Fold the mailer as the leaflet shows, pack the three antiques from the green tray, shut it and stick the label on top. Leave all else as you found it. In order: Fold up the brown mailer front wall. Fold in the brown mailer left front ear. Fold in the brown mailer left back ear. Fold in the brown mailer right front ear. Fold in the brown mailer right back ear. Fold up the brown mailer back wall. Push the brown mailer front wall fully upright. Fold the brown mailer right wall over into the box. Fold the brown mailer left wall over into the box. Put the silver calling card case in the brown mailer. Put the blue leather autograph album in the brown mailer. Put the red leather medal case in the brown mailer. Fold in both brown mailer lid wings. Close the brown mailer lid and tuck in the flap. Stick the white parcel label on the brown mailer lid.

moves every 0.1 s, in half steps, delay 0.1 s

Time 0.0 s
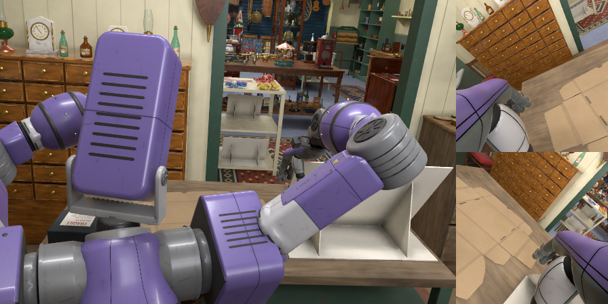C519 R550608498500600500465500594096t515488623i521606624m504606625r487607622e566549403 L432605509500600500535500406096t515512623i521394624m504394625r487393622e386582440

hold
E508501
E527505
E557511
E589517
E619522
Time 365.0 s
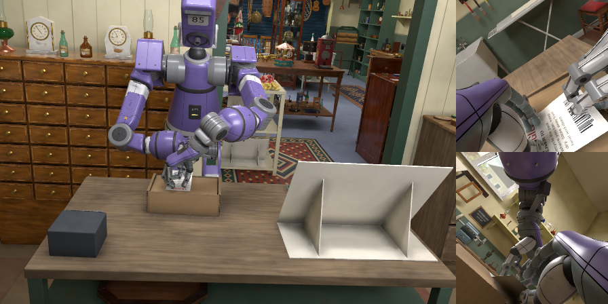C519 R472631570475550417503415448019t516528624i524563625m507563625r490541561e407627632 L471635549501600503600499510019t515470624i524435625m506437624r490460566e535588607

Rm499500500r500500503
R500498502t499500500i500501500r500500502
R500496502t499502500 Li500499500m500493503
hold
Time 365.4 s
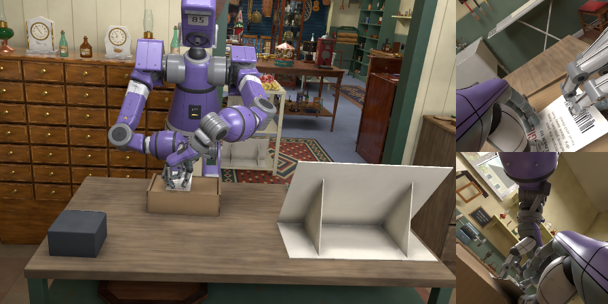C519 R472631570475550417503415448022t515526624i524563625m506563625r490540566e407627632 L471635549501600503600498510020t515470624i524434625m506437624r490460566e535588607

R500498500t499503500 Li500500501
R500498500t499503500 Lm500492504
Li500501501
Rt499502500
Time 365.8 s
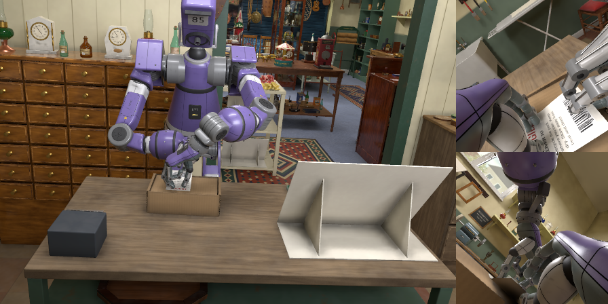C519 R472630570475550417503415448019t515529624i524564625m506563625r490540566e407627632 L471635549501600503600499510020t515470624i524434626m506437625r490460566e535588607

Li500501500m501492503
Rt499501500
R500500500 Li500502499
R502500508t500501501
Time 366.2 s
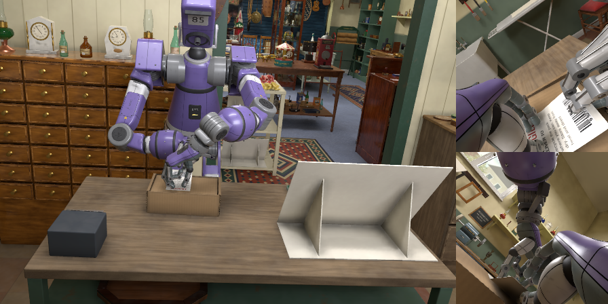C519 R472630570475550417503415448018t515530624i524564625m506563625r490540566e407627632 L471635549501600503600499510020t515470624i524434626m506437625r490460566e535588607

R501498520 Lm500491503
R503496528 Lm500491504
R498494530e499514522
R477488525t500499499e480514531 Lm500491504
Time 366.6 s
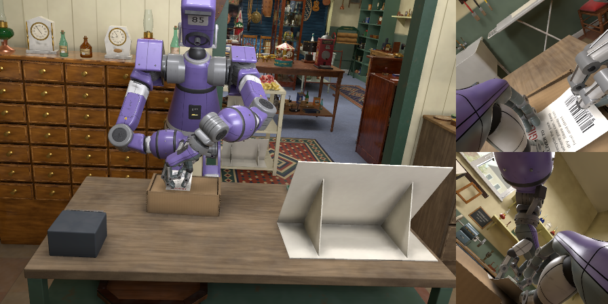C519 R472629575475550417503415448017t515531625i524564625m506563625r490540566e407629635 L471635549501600503600498510019t515470624i524436625m506436625r490460566e535588607

R453480526e455502528
R433476521500498498500e431486519
R421478512502496496500e415472518
R408482499502494494500e395456523
